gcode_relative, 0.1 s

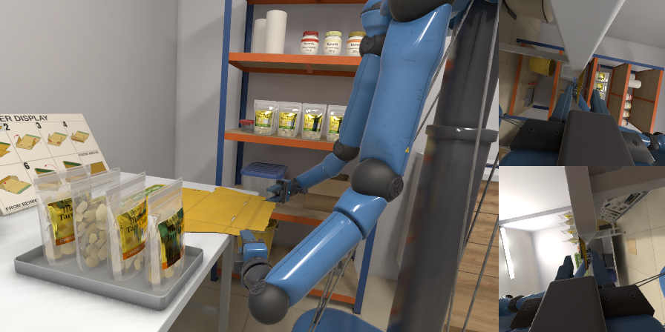R 392 -212 752, 40 92 0, 0 0 -100, 36. L 384 205 751, 44 -90 -1, 0 0 100, 36. Base. Camera 235 842 1092, 23 -95 -21, -97 -25 8

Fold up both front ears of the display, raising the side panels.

T1 G91 G1 X5.1 Y10.6 Z-0.1
T2 G91 G1 X4.6 Y-11.2 Z-0.1
